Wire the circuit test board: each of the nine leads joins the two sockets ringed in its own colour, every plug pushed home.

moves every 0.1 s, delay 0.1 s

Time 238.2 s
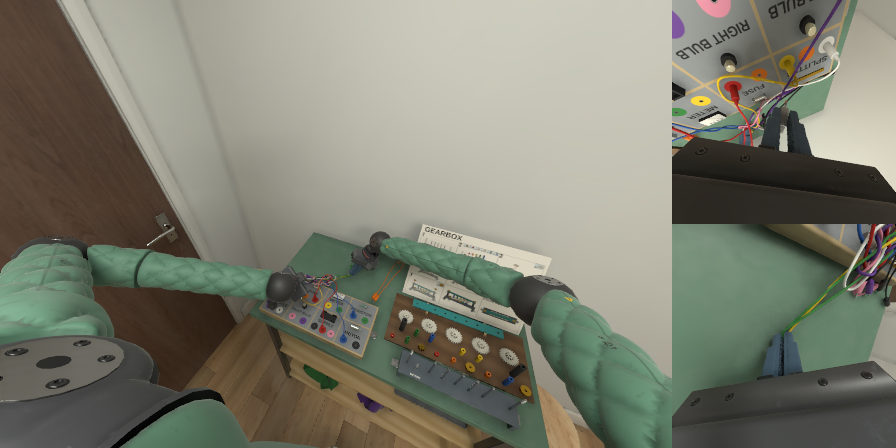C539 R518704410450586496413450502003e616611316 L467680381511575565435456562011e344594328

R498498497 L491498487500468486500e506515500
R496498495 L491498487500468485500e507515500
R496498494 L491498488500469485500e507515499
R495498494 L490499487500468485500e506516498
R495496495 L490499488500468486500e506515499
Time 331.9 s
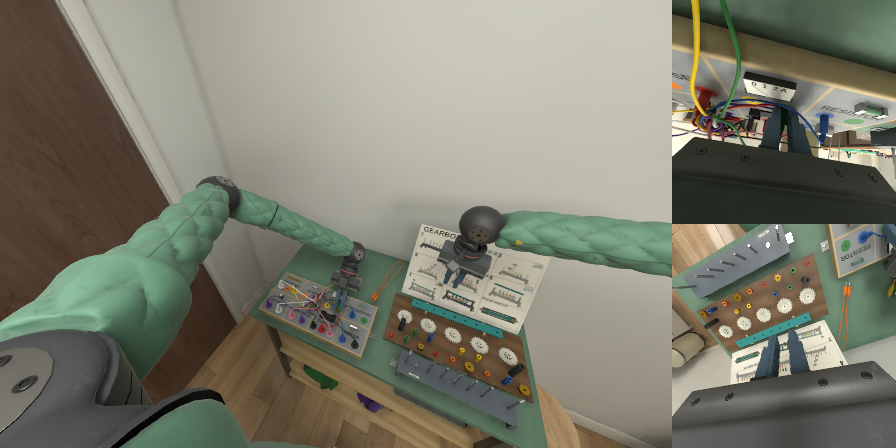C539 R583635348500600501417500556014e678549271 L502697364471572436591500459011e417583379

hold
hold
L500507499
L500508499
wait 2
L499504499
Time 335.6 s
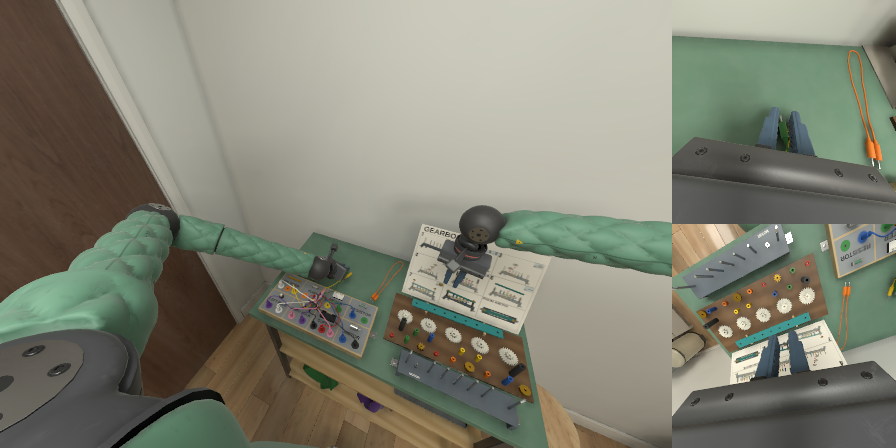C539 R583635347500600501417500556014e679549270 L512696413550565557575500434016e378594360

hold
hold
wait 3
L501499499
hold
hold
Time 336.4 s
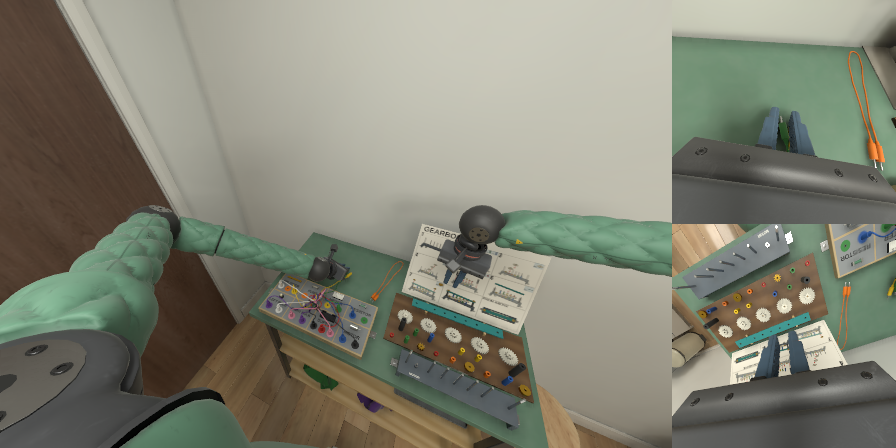C539 R583635348500600501417500556014e679549270 L512697413550564558575500434016e378594360

L511503497500501500500
L520508495500503500500
L518511496500504500500
L511511499500504500500
L505509500
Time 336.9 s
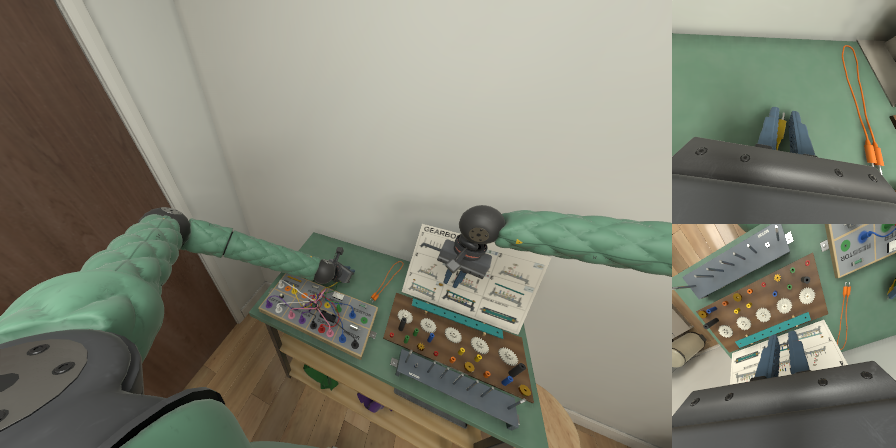C539 R583635348500600500417500556014e678549270 L518702412553565555572500430016e384598362

L501507499
L499504498
L499502498500500500529
hold
hold
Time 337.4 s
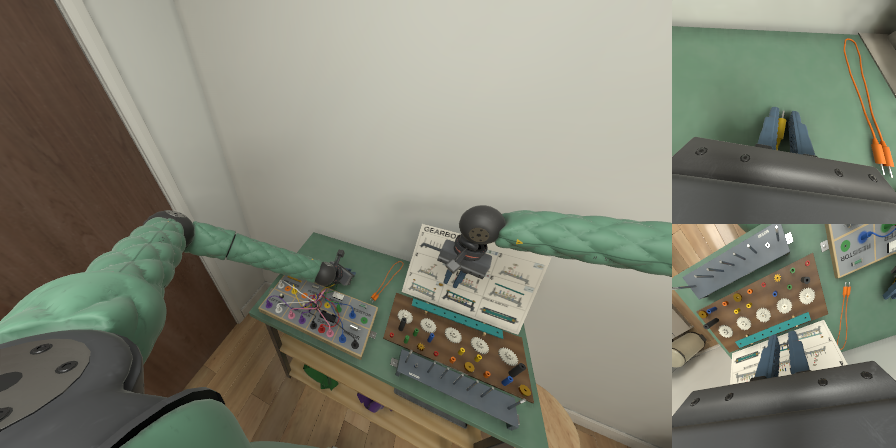C539 R583635347500600501417500556014e679549270 L519704412554564554571500430016e385600362

hold
hold
hold
L499499499500500500472
L498499498
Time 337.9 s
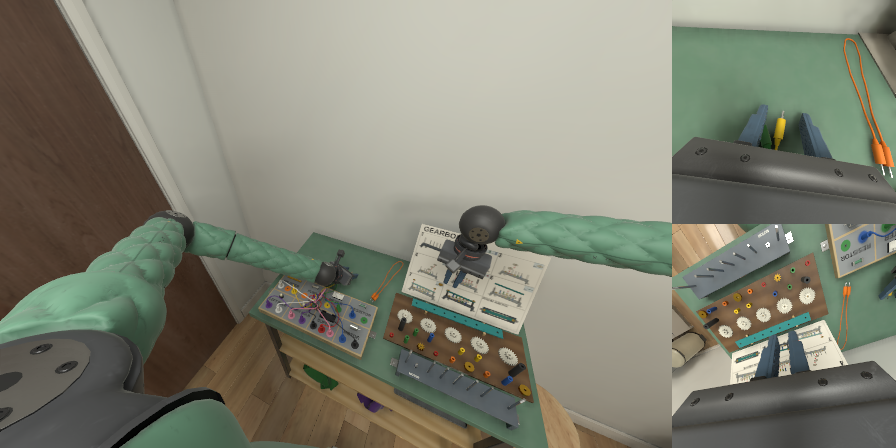C539 R583635348500600501417500556014e679549270 L519704412554564554571500430045e385600362

L498499497
L496499495
L495499493
L495499493
L495500494
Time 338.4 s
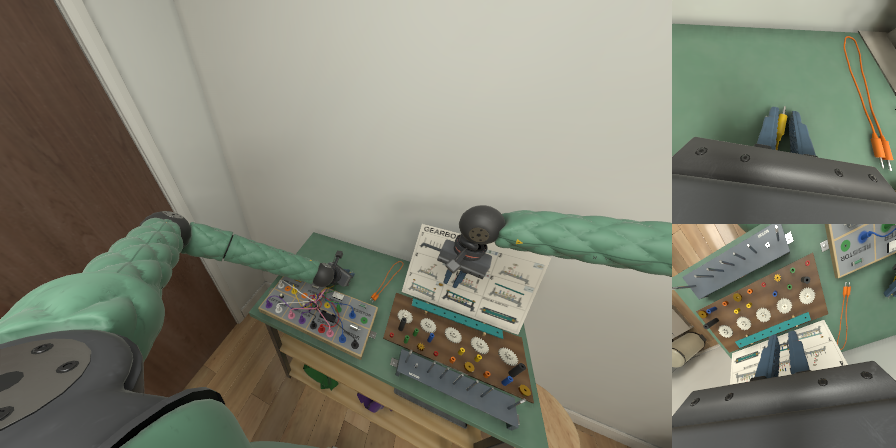C539 R583635348500600501417500556014e679549270 L517704411554564555571500430017e383600361

L497500495
hold
L500500498500500500483
hold
hold
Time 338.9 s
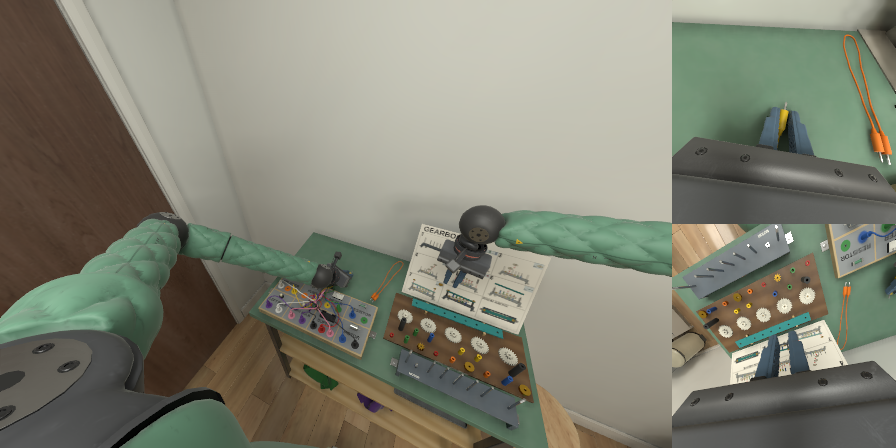C539 R583635348500600501417500556014e679549271 L516704410554564555571500430011e382600360

hold
hold
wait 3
L499487498497499502500
L498473497494498505500
L498464496491498509500e509461518
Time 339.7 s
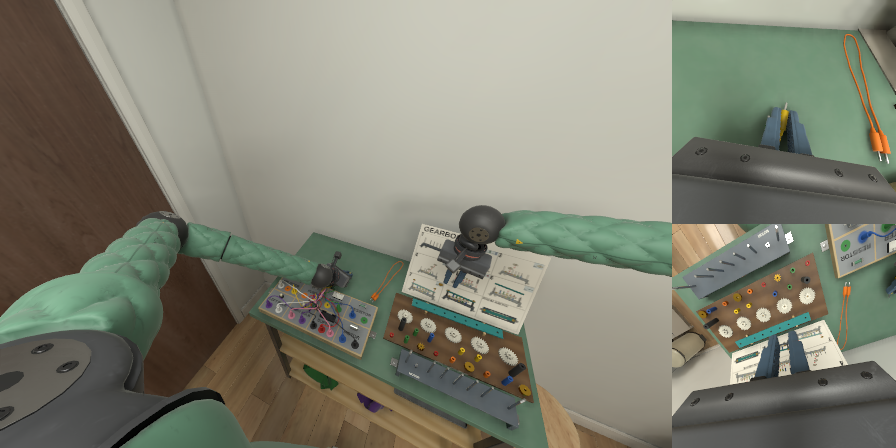C539 R583635348500600501417500556014e679549270 L516702409553566554572500430011e381598361

L496462494487497513500e508464515
L494464491484497515500e512462516
L494467488482497516500e520456520
L493471486481497517500e527457521
L492473484480497517500e527462518
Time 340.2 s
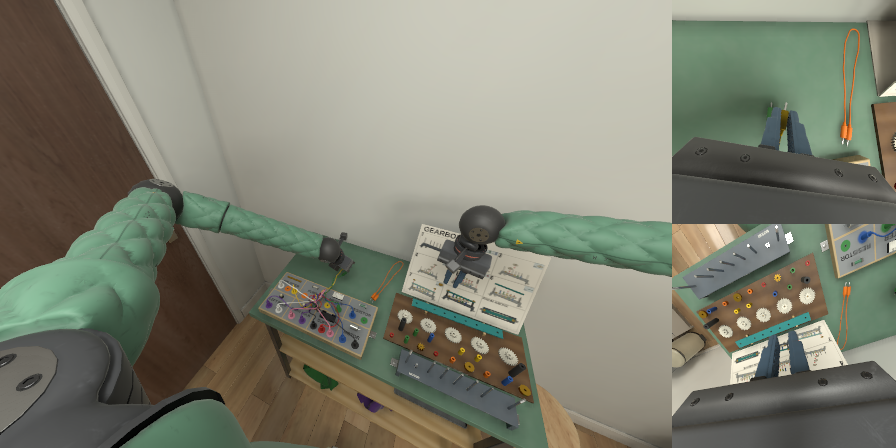C539 R583635347500600501417500556014e679549270 L512683406530589535576500435011e386572370

L491475483479497517500e526470515
L490477481479497517500
L490479479479497517500
L489483480479497516500
L489486478479497516500
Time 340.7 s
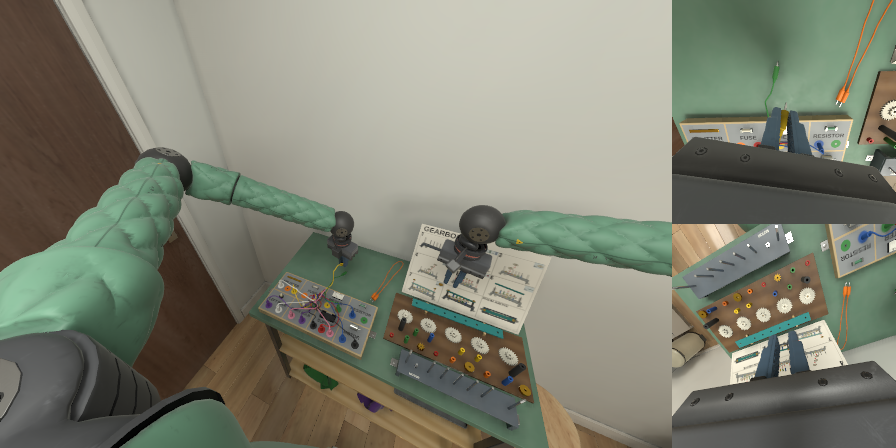C539 R583635347500600501417500556014e678549270 L507673397502600503579500439011e394561374

L488488477479497516500
L487492473479497515500e527503509
L484497469478496515500
L484505468478495515500
L483513466479494514500
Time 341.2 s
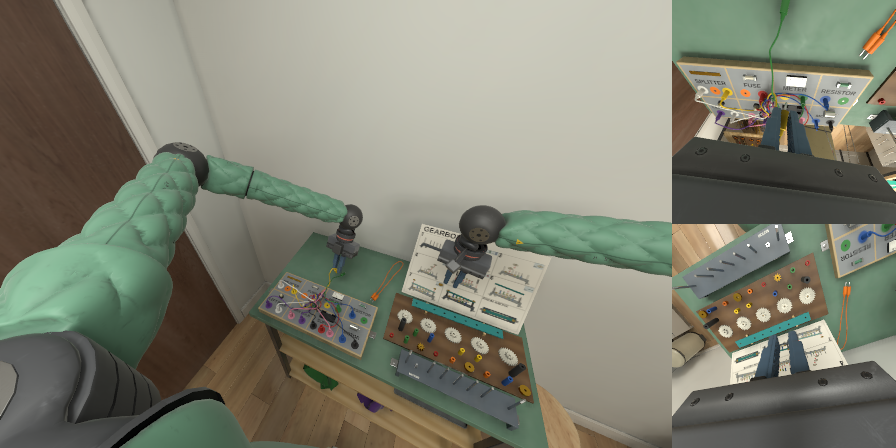C539 R583635347500600501417500556014e678549270 L500669384476590463583500444011e403560378

L483524467482495511500e518528503
L485535471488496507500e514529501
L490538479494498504500e513529500
L494535490e513524500
L498529496
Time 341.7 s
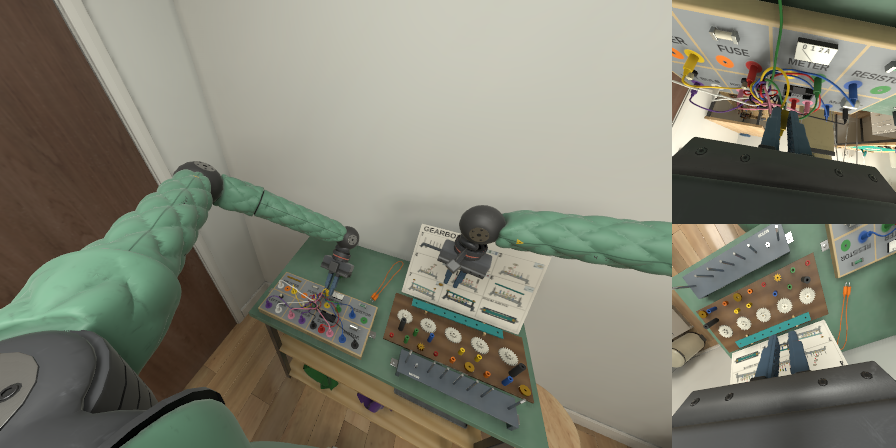C539 R583635347500600501417500556014e678549270 L492683368466571438587500452011e408573378

L500520499
L503511501
L506504505
L509501506
L509499506
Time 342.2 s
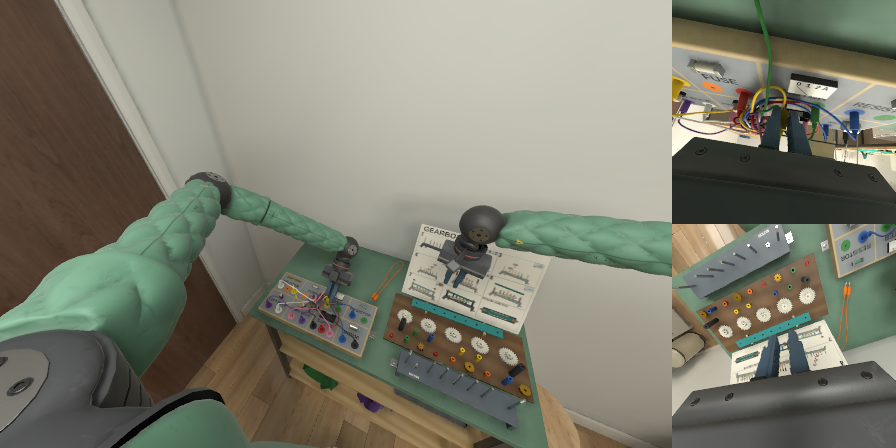C539 R583635347500600501417500556014e678549270 L493694369466571438587500451011e412579378

L504498503
L497498497
L492497493e500500500
L491496492e499499500
L494496495
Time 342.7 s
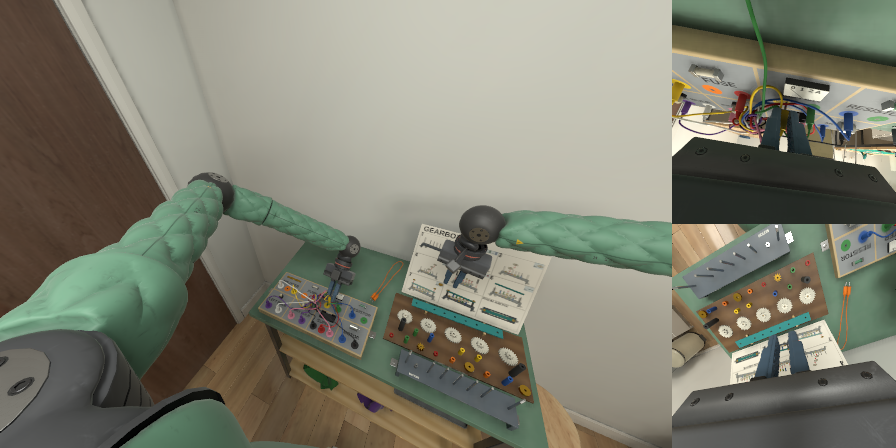C539 R583635347500600501417500556014e678549270 L493693369466571438587500451011e412579378

hold
hold
hold
hold
hold
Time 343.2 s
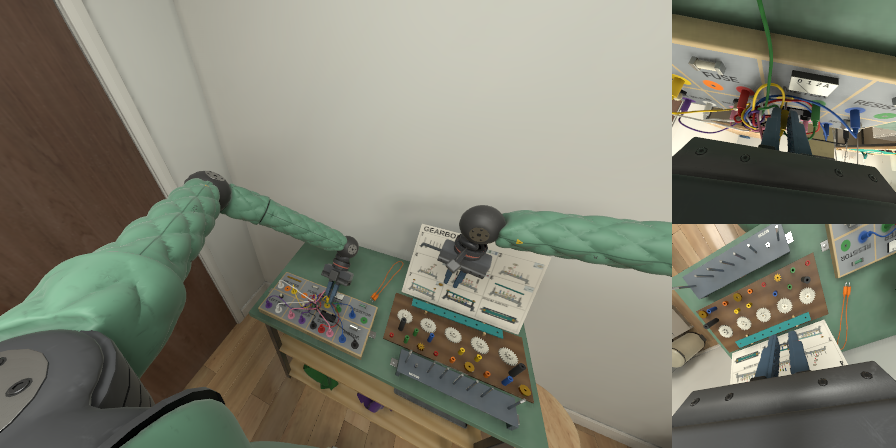C539 R583635347500600501417500556014e678549270 L492693368466571438587500451011e411578378

hold
hold
L499499499
L498499499
hold
hold
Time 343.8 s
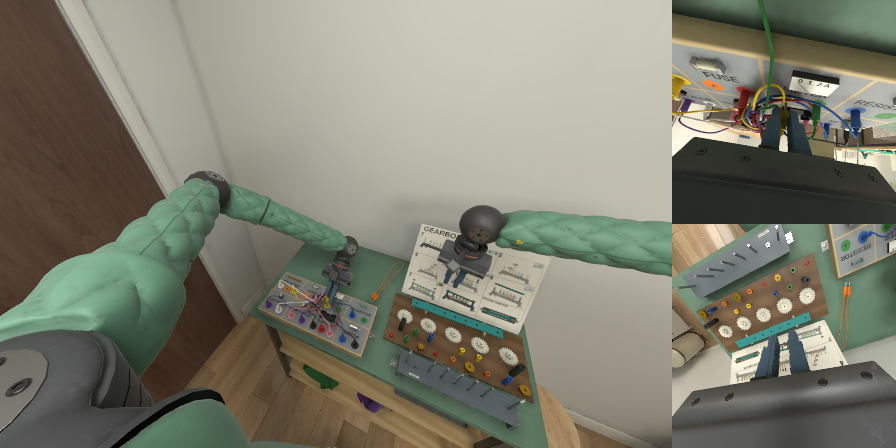C539 R583635347500600501417500556014e678549270 L492693368466571438587500451011e411578378

hold
L499499499
L498500499
L498501499
L499502499
L499503499
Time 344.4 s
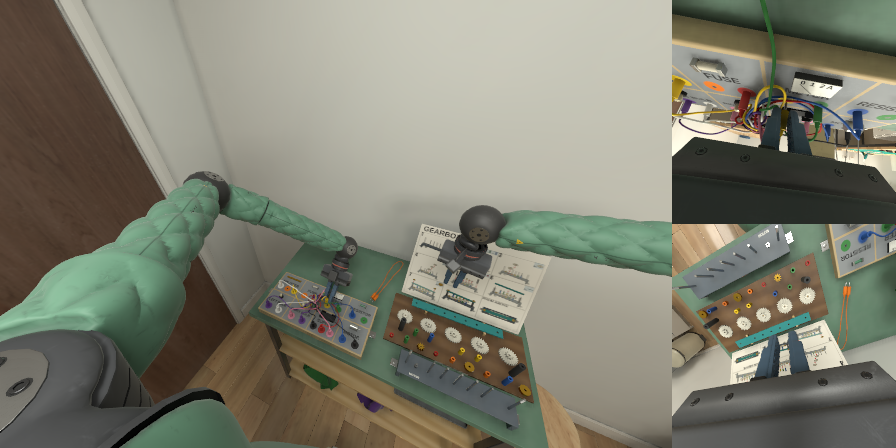C539 R583635347500600501417500556014e678549270 L491693368466571438587500451011e410579378

L499503499
L500504499
L500505499
L499505499
L499505499
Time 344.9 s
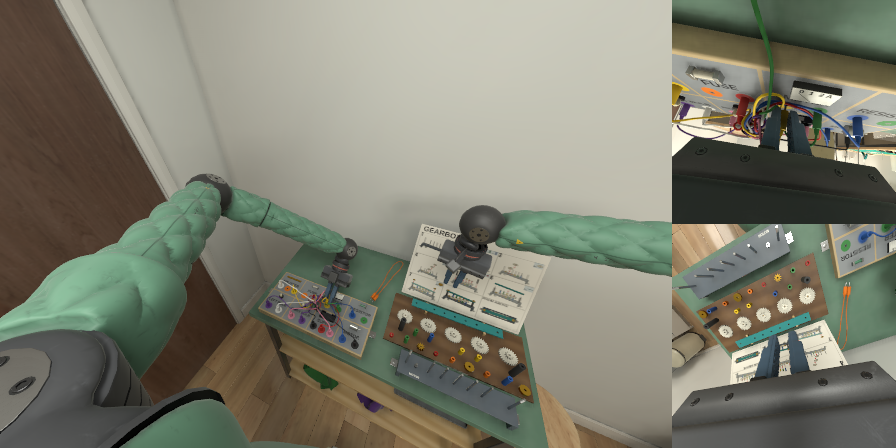C539 R583635347500600501417500556014e678549270 L491696369465571438587500451011e411580378

L499504499
hold
L499499499
hold
hold
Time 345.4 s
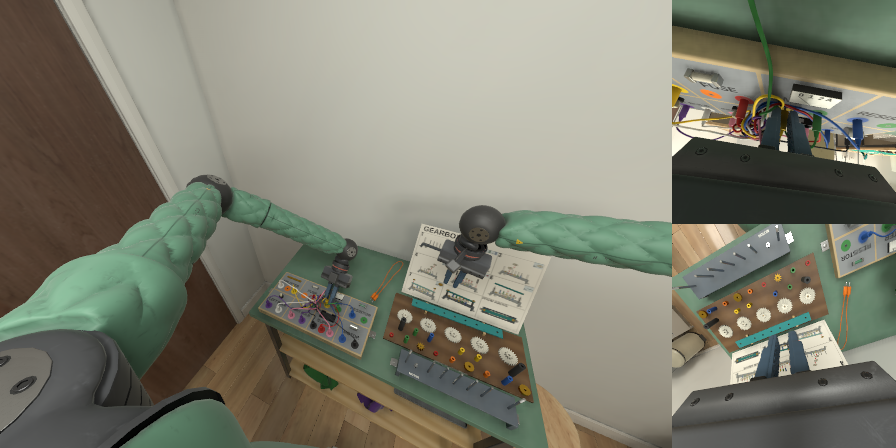C539 R583635347500600501417500556014e678549270 L491696369466571438587500451011e411581378

hold
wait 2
L499499499500500500510
L499499499500500500504
L498497498
L498494497
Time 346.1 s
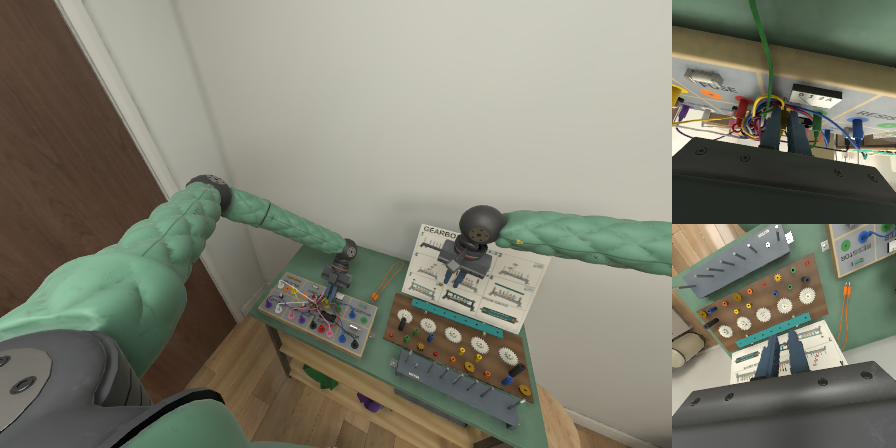C539 R583635347500600501417500556014e678549270 L491696369466571438587500451012e411581378

L498493497500500500479
hold
hold
hold
hold
